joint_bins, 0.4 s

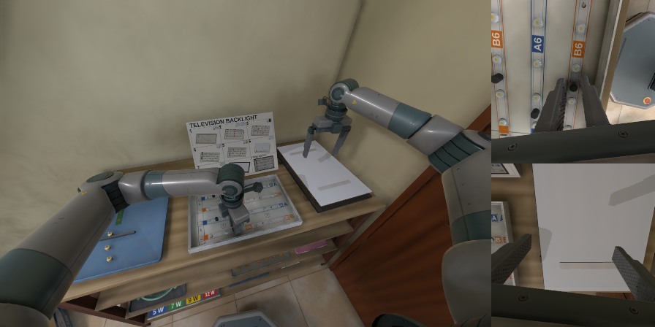R joints 85 52 -75 85 -94 100 -148, 660 -415 174, 0 0 -100, 0 -100 0, 128. L joints 71 15 -86 117 72 -97 32, 447 -16 27, 0 0 -100, -93 -37 0, 22. Torso joints 678. Base. Camera 139 -14 611, 75 -10 -66, -14 -99 0

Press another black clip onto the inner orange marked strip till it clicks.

128 128 128 128 128 128 128 255 138 132 138 133 142 121 131 44 128 128 128 128
